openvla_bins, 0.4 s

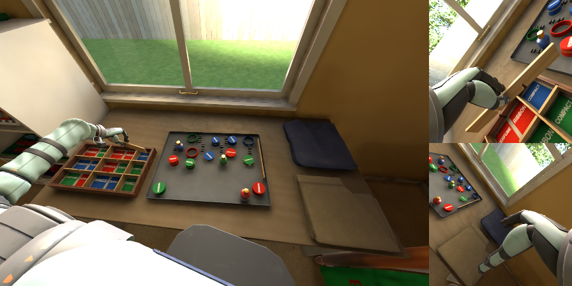R 437 89 203, 2 64 77, -7 -76 64, 81, tips 13 -10 103, 18 89 104, 3 90 105. L -427 1 695, 5 65 76, -36 72 -59, 0, tips 13 -33 104, 18 -45 105, 4 -46 106. Camera 664, -2 -64 -77

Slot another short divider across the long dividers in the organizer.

128 128 128 128 128 128 255 128 128 128 128 128 128 128 128 128 102 133 124 126 93 82 0 128 129 128 128 128 128 128 128 128
